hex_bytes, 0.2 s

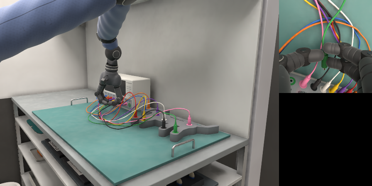R -158 277 1111, -14 98 15, -91 -19 37, 0, tips 0 -14 158, 15 5 160, -15 12 160. Base. Camera 1230, 0 19 98, 100 0 0

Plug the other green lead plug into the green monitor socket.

71F6B18197E3797B23FFF800800800800800800800800800800800800
